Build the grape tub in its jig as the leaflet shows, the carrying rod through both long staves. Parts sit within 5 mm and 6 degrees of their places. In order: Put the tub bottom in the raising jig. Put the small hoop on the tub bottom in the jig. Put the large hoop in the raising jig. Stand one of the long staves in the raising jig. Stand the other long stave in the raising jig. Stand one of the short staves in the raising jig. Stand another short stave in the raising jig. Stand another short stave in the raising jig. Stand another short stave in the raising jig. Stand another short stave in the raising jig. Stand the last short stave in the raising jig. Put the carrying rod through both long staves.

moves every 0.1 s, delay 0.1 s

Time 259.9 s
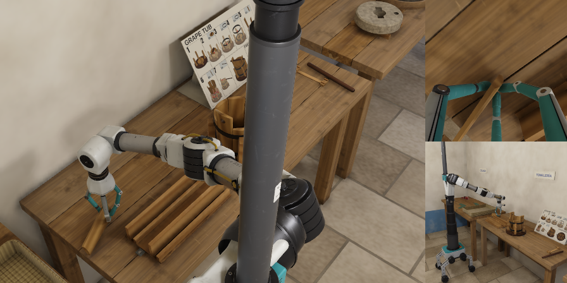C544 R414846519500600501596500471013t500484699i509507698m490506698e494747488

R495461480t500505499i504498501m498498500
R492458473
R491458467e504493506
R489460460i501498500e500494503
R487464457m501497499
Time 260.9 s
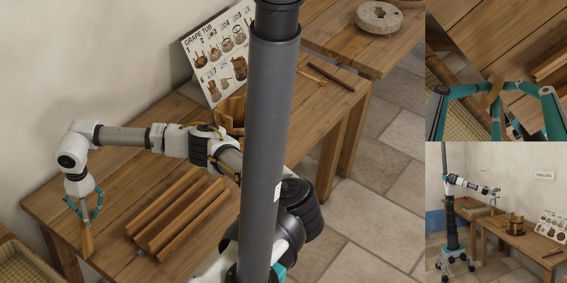C544 R406821495500600501596500471016t500484699i512508699m488507699e496741492

R498486493
hold
R500495498
hold
hold
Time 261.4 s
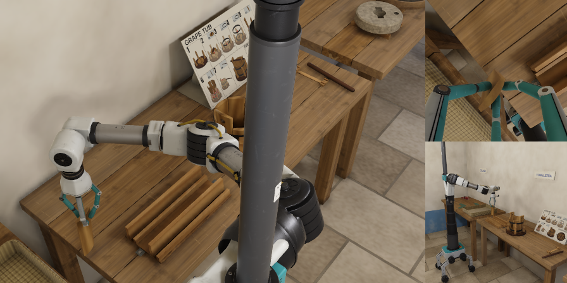C544 R406817494500600500596500471016t500484699i512508699m489507699e495739492

hold
hold
hold
R500499499
hold
Rt500503499i498499499m501498499
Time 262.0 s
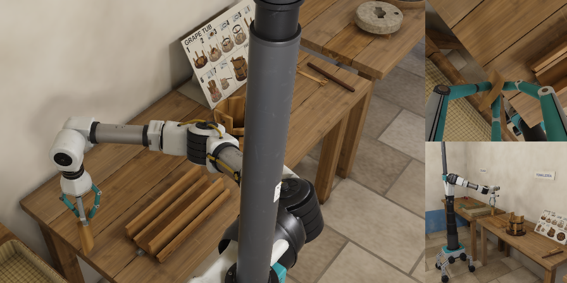C544 R406817494500600500596500471016t500484699i512508699m489507699e495739492

R500499498
hold
hold
Rt500508498i494496498m507495498
R500497498t500514495i486491494m515490494
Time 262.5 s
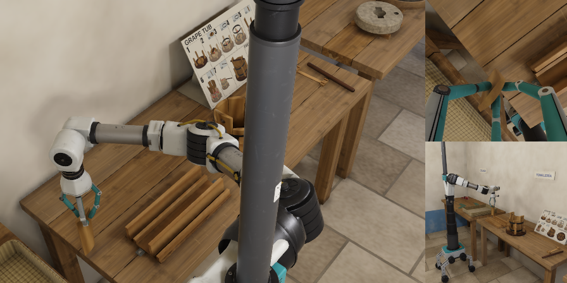C544 R406818494500600500596500471015t500485699i511508699m488507698e495739492

R500490498t500519493i480487491m521487491
R501480499t500519492i485488492m518486491
R507466503500501500500t500521492i489487495m516484492
R516456509t500520493i490487495
R531453519501502500500m515483492
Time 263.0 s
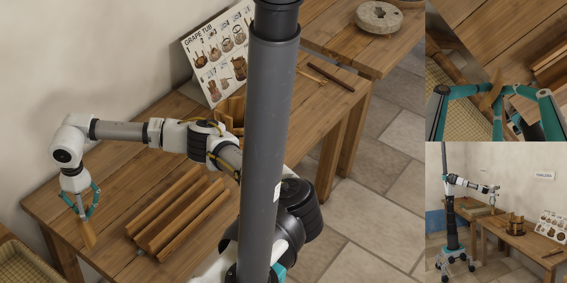C544 R407811494500600500596500471008t500486698i503507697m494507698e497736494

R545455528501503500500
R557460536501504500500i490486494m514483491
R564463540501504500500
R568466542502504500500i491486494m514482491
R568468542502504500500
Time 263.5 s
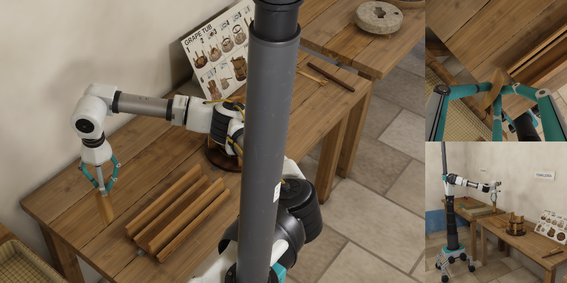C544 R426795508499600502594502466007t500486699i504506697m494506698e519729504

R568468542502504500500i492486494m513482491
R568468542501504500500
R568467543501504500500i493486495m513481491
R568467543502504500500
R568469543502504500500t499521492i494486496
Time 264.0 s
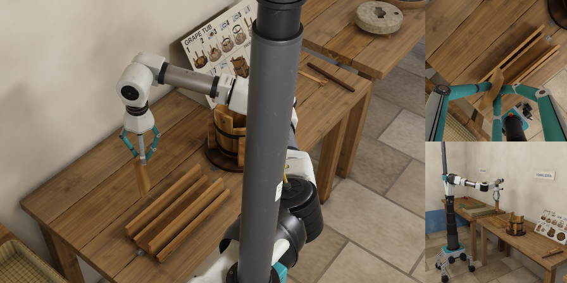C544 R457781528498600505592504461007t500485699i504506697m494506697e545721507

R568471543502504500500
R569477543502505500500
R570482544502505500500t499522492i495486496m512481492
R571489544502504500500
R571494545502504500500t499522492i496487497
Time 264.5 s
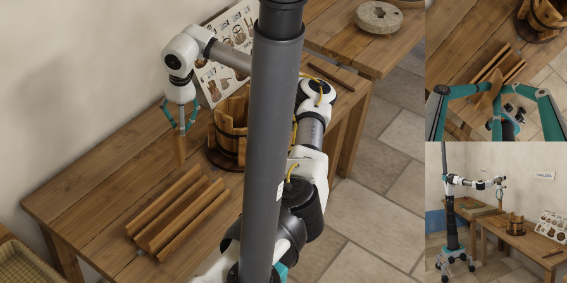C544 R485772547498600508589505455007t500485699i504505697m494505697e566715504

R571497545502504500500
R572497545503504500500t499522492i497487497m511480492
R572498545503504500500
R572498545503504500500
R572500545503504500500
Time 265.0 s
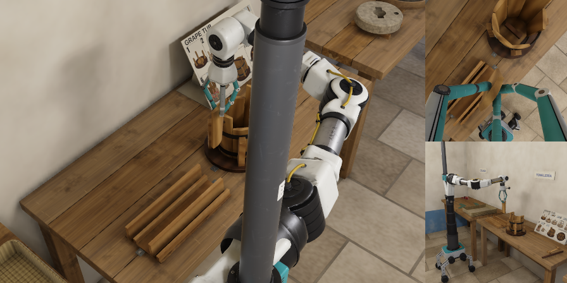C544 R511772564498599510587507451007t500485699i505505698m494505697e581710498

R571502545503505500500t499522491i497486496
R568505542
R562506538502504500500
R549506530502503500500t499523491i498486497m510482492
R535505521
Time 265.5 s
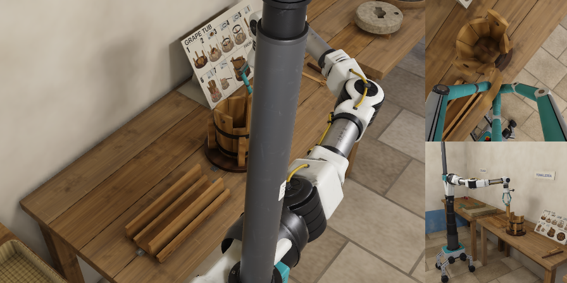C544 R541775584498599512584508446007t500484699i505504697m494504697e586709496

R520502511
hold
hold
hold
hold
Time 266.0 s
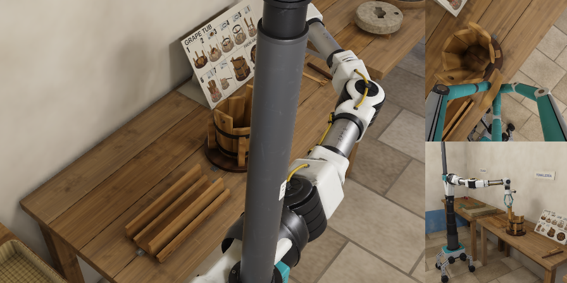C544 R546776587498599513583509445007t500484699i505504698m494505697e586709495

hold
hold
hold
R499497497
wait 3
R498503500501503502500
R495508502501505503500
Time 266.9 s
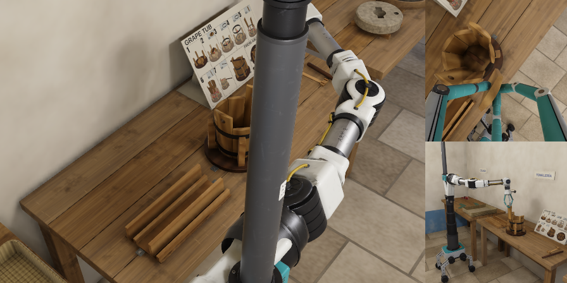C544 R545776587498599514583509445007t500484699i505504698m494505697e586709495

R492515505501507504500
R489520507501508504500
R489525507
R491529506
R494535503501501501500
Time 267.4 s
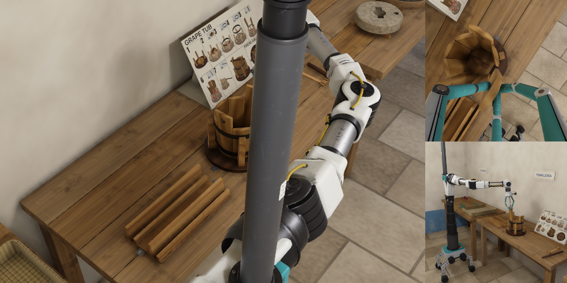C544 R541785590495599515577513438007t500484699i505504698m494505697e583712497

R496540501
R497544500501500501500
R498544499501500501500
R498537499
R499528499
